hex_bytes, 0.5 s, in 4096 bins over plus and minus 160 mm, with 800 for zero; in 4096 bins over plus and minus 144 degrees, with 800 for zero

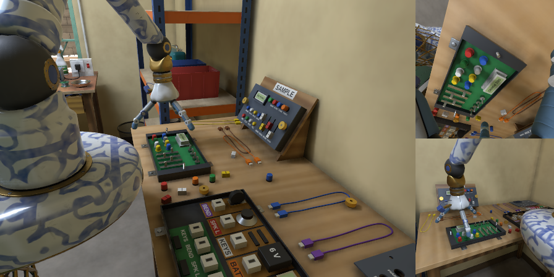R -128 355 836, 7 100 -6, 94 -5 34, 142, tips 0 -109 127, 95 55 129, -96 55 129. Base. Camera 426, 1 43 90, 100 -1 0

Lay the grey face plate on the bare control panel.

4BA9747CB8008008000008008FA8C371F77D8AB8D778989E800800800
